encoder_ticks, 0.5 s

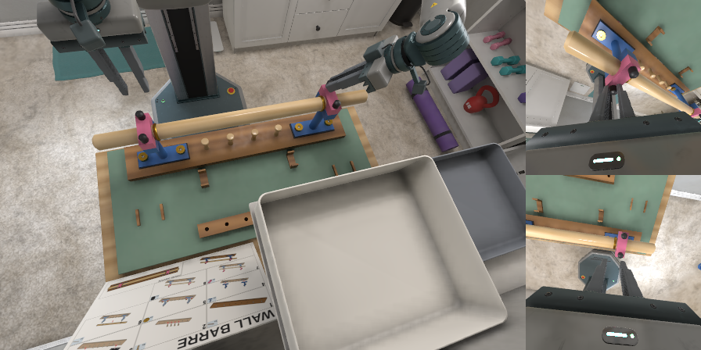R joints 107 33 -82 120 -69 98 -91, 469 -112 330, 0 0 -100, 0 -100 0, 30. L joints 100 68 -96 100 -56 98 -100, 471 381 235, -36 -37 -86, 71 -70 1, 18. Torso joints 652. Base. Camera 838 16 772, -27 18 -95, 25 96 11
3269,2422,1117,3409,1267,3159,1013,30,3182,2825,954,3191,1414,3162,910,18,652,0,0,2048

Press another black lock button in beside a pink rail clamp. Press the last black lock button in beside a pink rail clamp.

3269,2421,1116,3406,1266,3160,1011,30,3165,2826,951,3197,1403,3145,905,0,652,0,0,2048
